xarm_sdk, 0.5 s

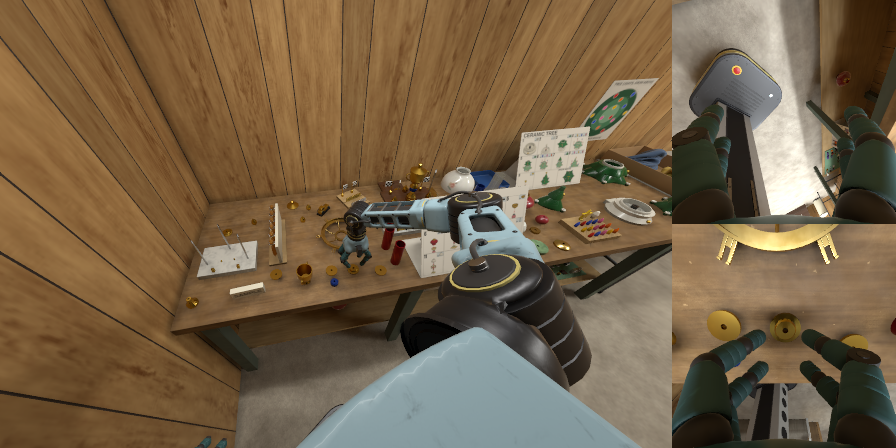R 431 -431 830, -1 0 -100, -51 -86 0, 33, tips 19 -25 131, 19 25 131, -19 25 131, -19 -25 131. L 239 171 837, 11 -37 -92, 67 -65 35, 112, tips 19 66 131, 19 -66 131, -19 -66 131, -19 66 131. Base. Head -42 45. Camera 112 -56 1503, 53 -47 -71, -67 -74 0
right.set_servo_cartesian([430.9, -430.5, 829.5, -180.0, 0.5, -30.5])
right.set_gripper_position(253)
right.move_thumb(18.6, -24.9, 131.2)
right.move_index(18.6, 24.6, 130.9)
right.move_middle(-18.6, 24.6, 130.9)
right.move_ring(-18.6, -24.6, 130.9)
left.set_servo_cartesian([239.1, 171.4, 837.0, 159.5, 10.4, 42.0])
left.set_gripper_position(850)
left.move_thumb(18.6, 66.1, 131.1)
left.move_index(18.6, -66.1, 131.0)
left.move_middle(-18.6, -66.1, 131.0)
left.move_ring(-18.6, 66.1, 131.0)
base.move(0.0, 0.0, 0.0)
head.move(-41.9, 44.9)

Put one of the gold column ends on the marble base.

right.set_servo_cartesian([427.1, -435.8, 806.0, -180.0, 0.0, -30.9])
right.set_gripper_position(256)
right.move_thumb(18.6, -25.1, 131.3)
right.move_index(18.6, 24.9, 131.0)
right.move_middle(-18.6, 24.9, 131.0)
right.move_ring(-18.6, -25.0, 131.0)
left.set_servo_cartesian([239.7, 171.2, 836.9, 159.5, 10.4, 42.0])
base.move(0.1, 0.0, 0.0)
